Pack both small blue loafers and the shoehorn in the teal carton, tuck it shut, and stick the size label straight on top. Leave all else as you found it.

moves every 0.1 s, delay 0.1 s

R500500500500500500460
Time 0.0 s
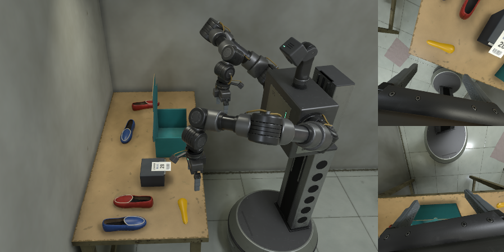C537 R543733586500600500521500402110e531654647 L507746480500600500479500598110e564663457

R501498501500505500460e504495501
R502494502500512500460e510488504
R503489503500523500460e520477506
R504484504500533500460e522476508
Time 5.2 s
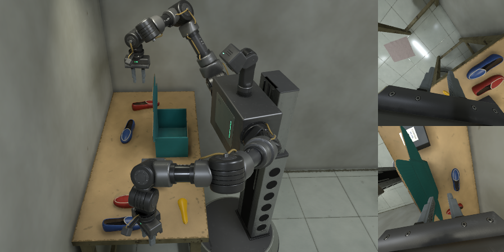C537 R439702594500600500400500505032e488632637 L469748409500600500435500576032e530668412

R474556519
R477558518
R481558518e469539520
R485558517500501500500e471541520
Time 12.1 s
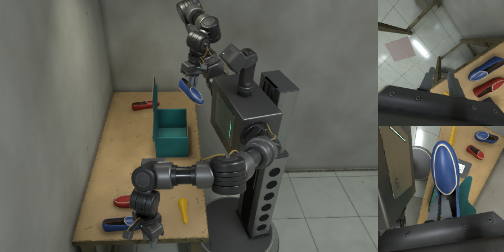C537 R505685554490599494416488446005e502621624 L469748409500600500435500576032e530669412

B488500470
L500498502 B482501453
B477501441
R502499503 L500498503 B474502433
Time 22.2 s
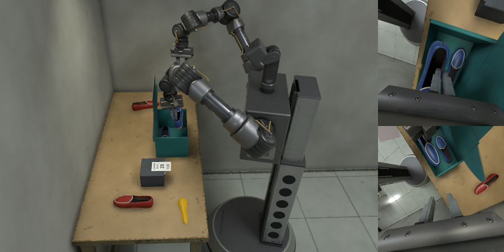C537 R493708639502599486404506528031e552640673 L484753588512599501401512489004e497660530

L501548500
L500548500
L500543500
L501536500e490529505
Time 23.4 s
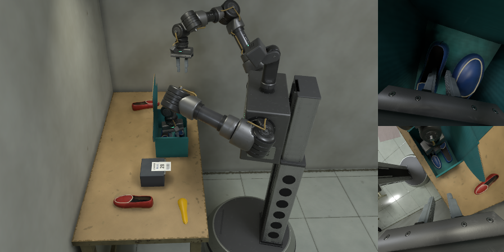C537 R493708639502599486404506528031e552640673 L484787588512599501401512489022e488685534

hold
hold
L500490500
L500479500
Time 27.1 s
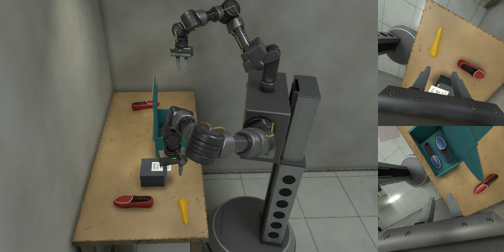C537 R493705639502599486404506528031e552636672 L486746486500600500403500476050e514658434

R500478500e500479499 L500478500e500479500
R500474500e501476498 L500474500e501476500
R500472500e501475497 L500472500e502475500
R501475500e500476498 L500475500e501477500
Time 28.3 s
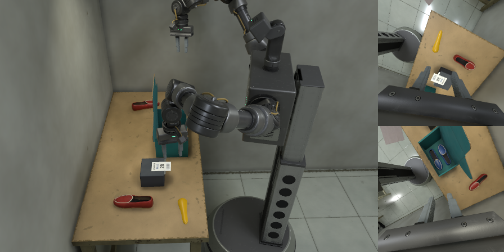C537 R493677638502599486404506528031e552609672 L486718486500600500403500476050e514630434

R500478501e500478500 L500479500e500479499
R500478500e500478500 L501479500e500478500
R500478500e500478499 L501478500e500478500
R501479500e499479500 L500479500e500479500
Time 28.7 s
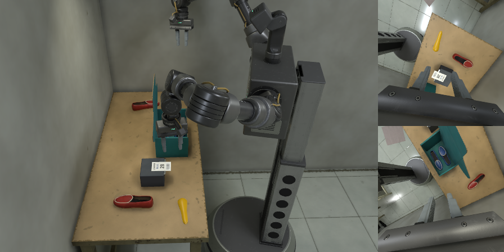C537 R493669639502599486404506528031e552600672 L486709486500600500403500476050e514622434

R500478500e500479500 L500478500e500479500
R500481500e499480501 L500480500e500480500
R500480500e499479500 L500479500e500479500
R501480500e499479500 L500480500e500479500
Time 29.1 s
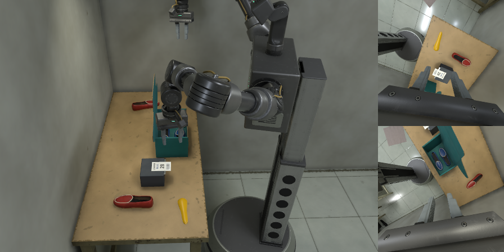C537 R493660639502599486404506528031e552591672 L486700486500600500403500476050e514613434

R500478500e500479499 L500479500e500479500
R500479500e500479500 L500479500e500479500
R500479500e499479500 L500479500e500479500
R500480500e499479500 L500479500e500479500
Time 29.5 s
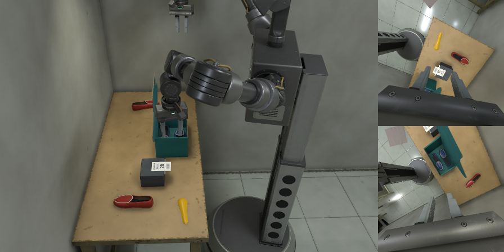C537 R493651639502599486404506528031e552583672 L486692486500600500403500476050e514604434

R500479500e500479500 L501479500e500479500
R501481500e499479501 L501481500e499480500
R501484500e499481503 L500485500e497481500
R500489500e498487503 L500489500e498486500
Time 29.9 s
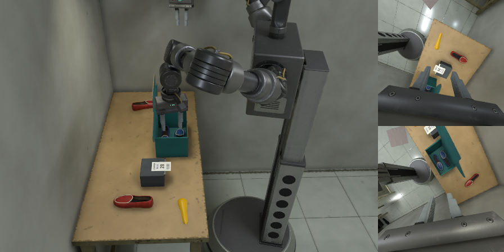C537 R493642639502599486404506528031e552574672 L486683486500600500403500476050e514596434

R500494500 L500494500
L500498500
hold
hold
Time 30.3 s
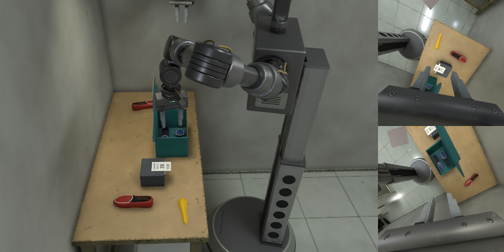C537 R493641639502599486404506528031e552573673 L486682486500600500403500476050e514594434

hold
B497500495
B490500481
L501499501 B483501465
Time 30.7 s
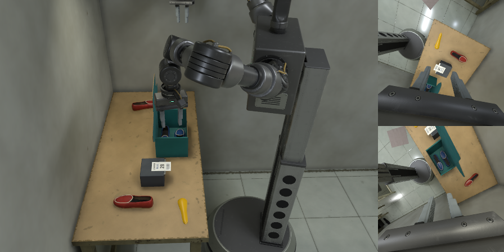C537 R496641640502599486405506530031e556573673 L486682488500600500402500478050e513594435

R505499502 B479501458
B482501466
B491500484
R496500498
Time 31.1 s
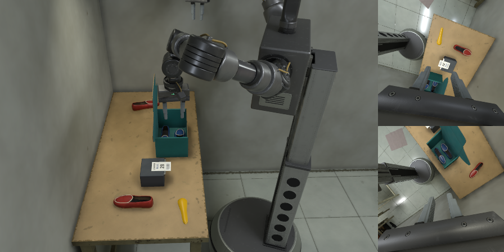C537 R515641650499599485408505539031e575573676 L489680499499600500401499488050e508594443

hold
hold
hold
R506498502
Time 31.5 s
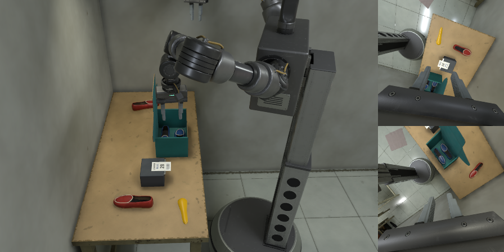C537 R509642648501599486408506538031e573573675 L486682497500600500401500487050e509594442

L507496502
hold
hold
hold
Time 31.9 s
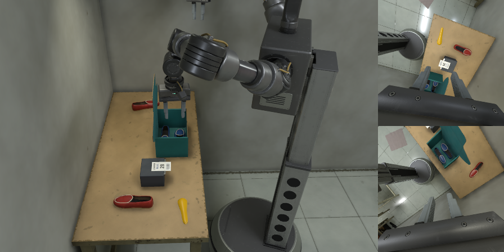C537 R512641649500599486408506539031e574573675 L488681498499600500401499487050e509594442

hold
L502509498
L505520496
L506535492
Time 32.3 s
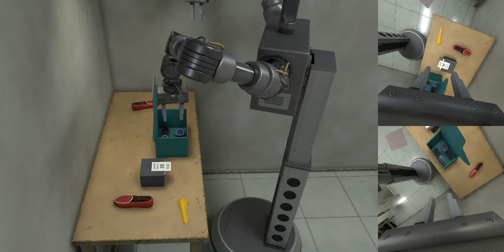C537 R512641648500599486408506539031e573573675 L488685497500600500401500487050e508597442

L504548488
L503560485e486545488
L504565484e487553485
L506565483e491555486
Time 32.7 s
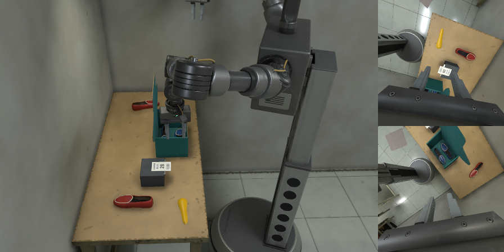C537 R511641648500599486408506539031e574573675 L489708491500600500401500487050e502614438

L508565484e495557487
L508565485e500557485
L507564485e504553487
L506566484e507550490
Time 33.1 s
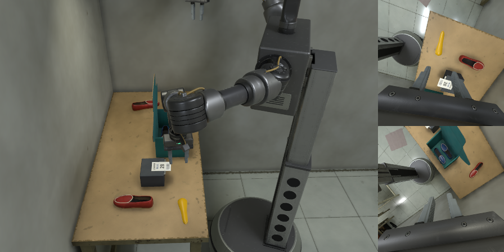C537 R512641648500599486408506539031e574573675 L493735485500600500401500487050e501637433

L505565484e507543492
L505565484e506538497
L505564485e504535501
L505561486501500500500e503532503
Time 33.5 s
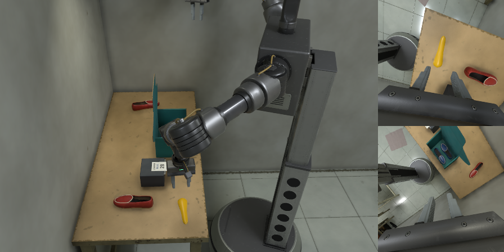C537 R511641648500599486408506539031e574573675 L495762478500600499401500487050e503653432

L505555488e505532503
L503542490e507527501
L502528494e506520501
L501514497
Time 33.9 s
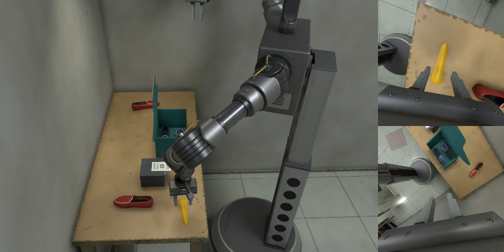C537 R511641648500599486408506539031e574573675 L497781473501600500401501487050e505665433

L500504500
hold
hold
hold
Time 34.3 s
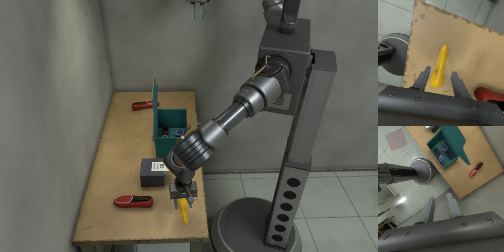C537 R512641648500599486408506539031e574573675 L497782474500600500401500487050e505665433

L500501500
L500504500
L501506500
L501506500500499501500
L501505500
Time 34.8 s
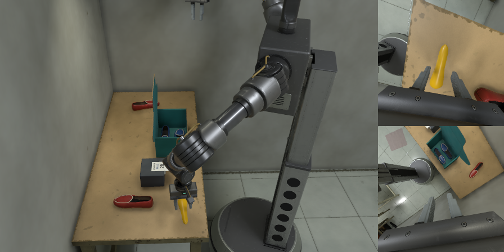C537 R511641648500599486408506539031e574573675 L497784473500600500401500487050e505667433

L501505501
L500506501
L500506500
L500506500
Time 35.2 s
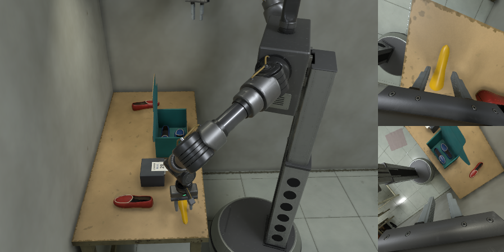C537 R512641648500599486408506539031e574573675 L497786474499600500401500486050e505668434

L501506500
L501506500
L500506500
L500506500
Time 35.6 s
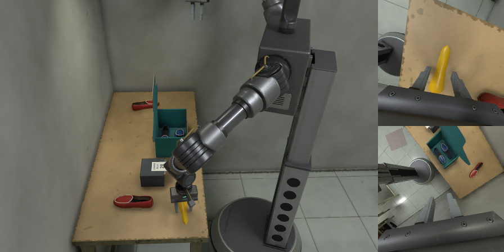C537 R511641648500599486408506539031e574573675 L497789474500600500401500486050e505670435

L500506500
L500505500
L500505500
L500506500
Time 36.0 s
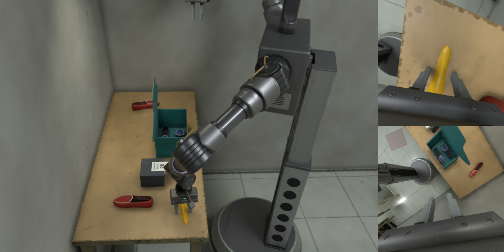C537 R511641648500599486408506539031e574573675 L497791474500600500401500486050e505671436

L500500500
hold
hold
hold
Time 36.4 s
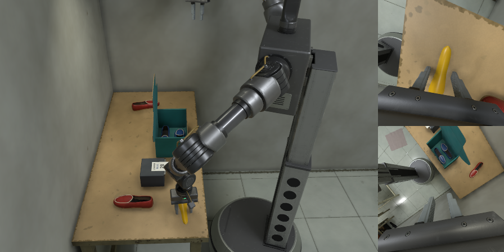C537 R512641648500599486408506539031e574573675 L497791474500600500401500486050e505671436

hold
hold
L500500500500500500470
hold
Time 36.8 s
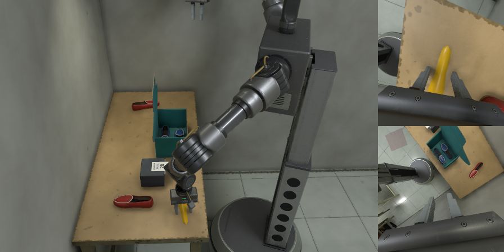C537 R512641648500599486408506539031e574573675 L497791474499600500401500486050e505671436

hold
hold
hold
hold
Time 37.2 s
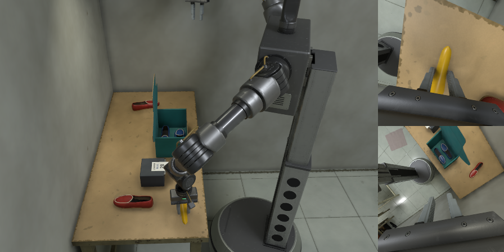C537 R511641648500599486408506539031e574573675 L497791474500600500401500486032e505671436

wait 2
L500491500
L501480501
L501466504
L501458510
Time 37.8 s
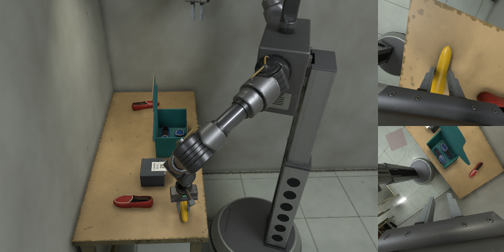C537 R511641648500599486408506539031e574573675 L497783474499600500401499486032e506667433

L500458528500501500500
L500464545499502499500
L499467555499502499500e467492539
L497469558499502500500e465491546
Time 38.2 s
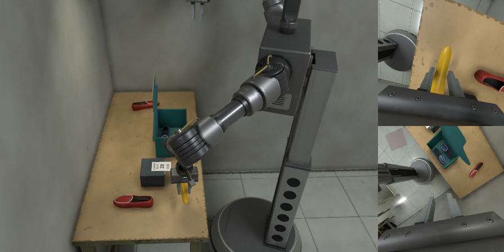C537 R512641648500599486408506539031e574573675 L497767490500600500401500488032e498661440

L497471560500502500500e467492550
L497474560e469491554
L496476559500501499500
L495478560
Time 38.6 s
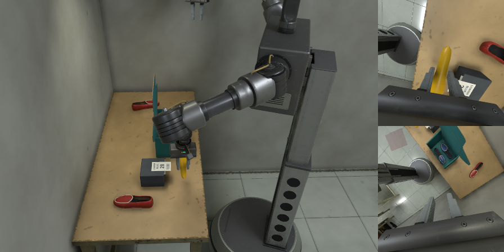C537 R511641648500599486408506539031e574573675 L495756514500600500401500490032e485657462

L494481562500501500500
L492483564500502500500
L491486564
L489489564500502500500
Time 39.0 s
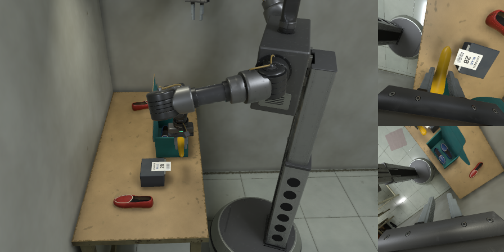C537 R511641648500599486408506539031e574573675 L492749540500600500400500492032e479654487

L488493563
L487496564500501501500
L486499563500501501500
L485502563501502501500e512499561
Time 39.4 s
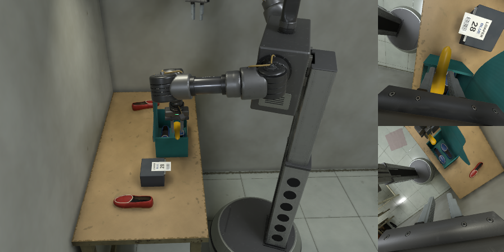C537 R511641648500599486408506539031e574573675 L486747567500600499400500494032e480654513

L485504558
L486506552501501500500
L489506539500501500500
L492504526
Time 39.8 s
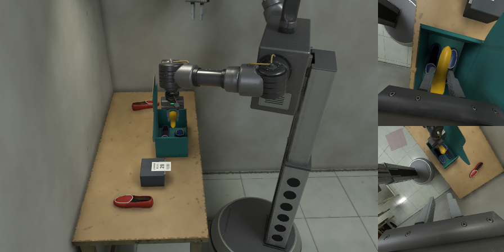C537 R512641649500599486408506539031e573573675 L481749588501600499400501495032e487654534

L495502513
hold
hold
hold
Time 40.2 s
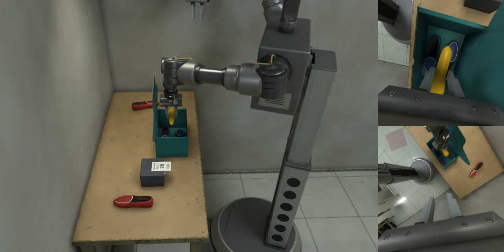C537 R512641648500599486408506539031e573573676 L480750592500600500400500496032e489655538

hold
L500509500
L500520500
L500534500
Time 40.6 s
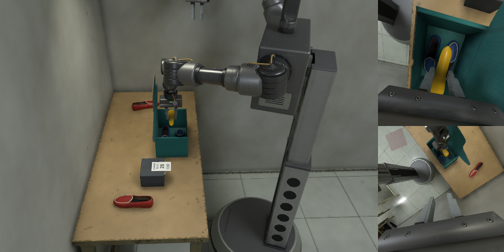C537 R512641648500599486408506539031e573573676 L480753592500600499400500496032e490657538

L500542499
L500543499
L500538500
L500531500
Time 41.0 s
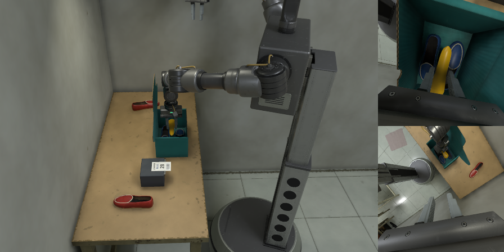C537 R511641648500599486408506539031e574573676 L480771591501600499400500496032e495669542

L500523500
L500519500
L500515500501500500514
L500509500
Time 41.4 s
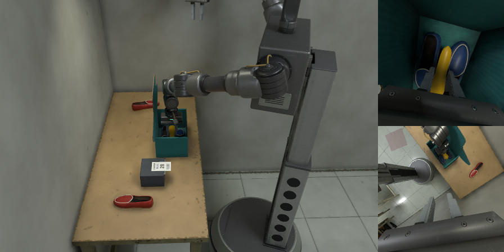C537 R512641648500599486408506539031e573573676 L480779591500600500400500496032e499675545

L500503500
hold
hold
hold
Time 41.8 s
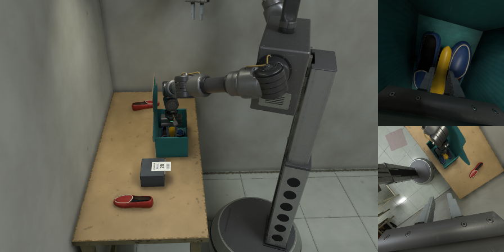C537 R511641648500599486408506539031e573573676 L480780592500600500400500496034e499676545

hold
hold
hold
hold
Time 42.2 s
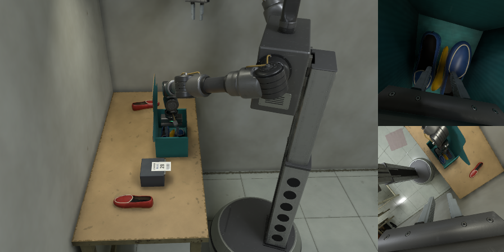C537 R511641648500599486408506539031e573573676 L480780592500600500400500496046e499676545

R495506499 L500490500
R489515497 L500479500
R481526496 L499465500
R474535494 L500455499
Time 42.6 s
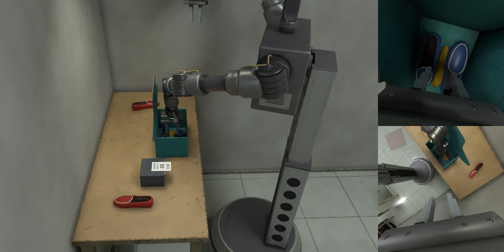C537 R508647648501599486408506539031e569576676 L480772592500600500400500496046e495670542

R468542493 L500449496
R465547493 L503449492500498500484
R465549493 L509451479501494500500
R465549492 L514453465502491500500
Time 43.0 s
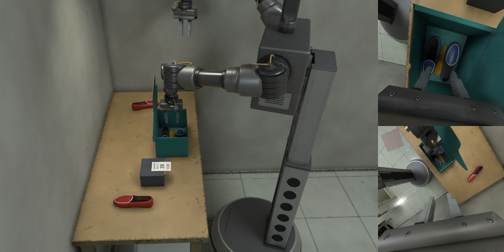C537 R494666645501599485408507538031e554586674 L481751588499600501400499492037e486656532

R464549492 L513454455503489499500e477467444
R463549491 L511455450504488499500e480462442
R463549492 L504456449504488498500e485459440
R464550493 L496457449503488498500e492459441
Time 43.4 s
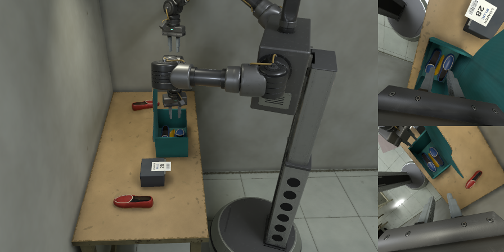C537 R479687641501599486408507538031e538600667 L485732569499600507403500476030e478642508

R463547493e466540477 L481458454503488498500e498462443
R465550493e468546474 L470465458503489498500
R466546494501500501500e472544471 L458474468503489498500
R469540494e476541469 L452484479503491498500
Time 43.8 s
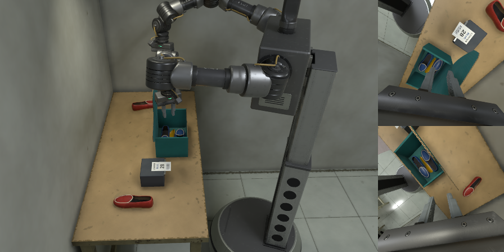C537 R465706638501599486408507538031e525618656 L474717552499599512408504461030e478630486

R477530496e482536473 L459494488502493499500
R485521498e489524481 L470498495501495500500
R493510500e495512490 L485499499
R498503501e498505498
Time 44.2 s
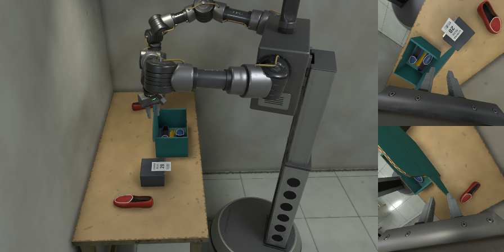C537 R457716637501599486408506538031e520628647 L461716548500599514411506455030e479629483

hold
L502500500500500500500
hold
hold
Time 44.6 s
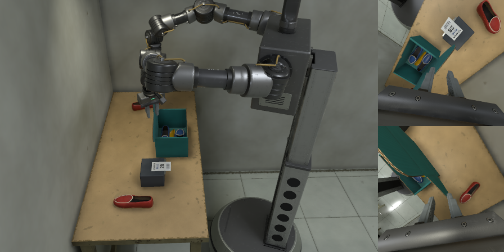C537 R457715637500599486408506538031e520629647 L461716548499599514411506455030e479629483

hold
R500509499 L500509499
R500519498 L500519498
R500530498 L499530497
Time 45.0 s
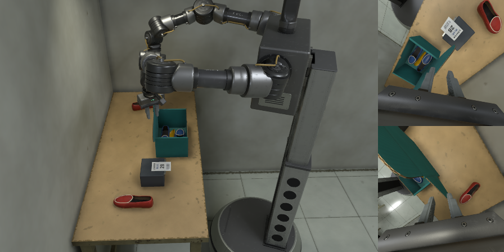C537 R457719636500599486408506538031e519631646 L461719548499599514411506455030e479632483

R499534499500501500500 L498534498500499500500
R500533499500507499500 L499533500500493499500
R500525500500514498500 L500524501500486498500
R501514499500521497500 L501513501500479498500
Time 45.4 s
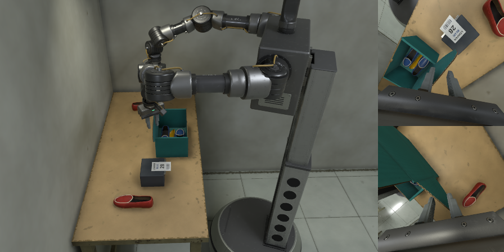C537 R457732636501599486412507547031e518641644 L460732548500599513416507446030e478640485

R502504499500525497500 L502504502500474497500
R503499498500527497500 L503500502501472497500
R505499498500528498500 L505500502501473498500
R509500497500527498500 L508500502500473499500
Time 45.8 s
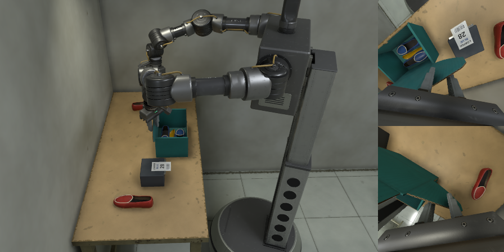C537 R458733635499599486436510576031e519643646 L462733549498599514442511419030e478644484

R512500498500527499500 L511499504500473499500
R513500497500527500497 L513499505500473500500
R513500496500528500509 L513499506500472500500
R512500494499528500500 L512500507500472500500e499501510
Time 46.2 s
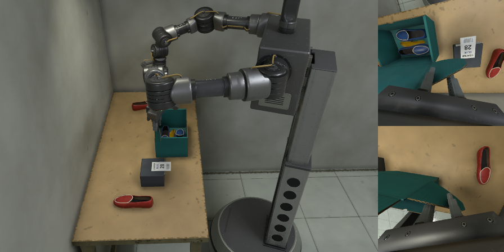C537 R463733634495599488470510595031e523644657 L466733550493599512477510403030e478646485

R511500493499528500500 L511500508500472500500e499500511
R511500492499527500490 L510499509500473500500e499495515
R511500491499528499500 L510500510501472499500e498493517
R511500489497527498500 L510500512503473498500
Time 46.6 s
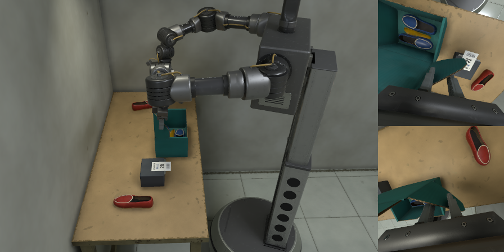C537 R467733631490599490508511599026e526646664 L470733554489599510516511402030e478644490

R511500487494526496504 L511501513505474496500
R509500485487520493500 L508500517513480494500
R508500481480514491500 L507500520520487493500
R506499480475508494500 L504499519525493496500e508529455
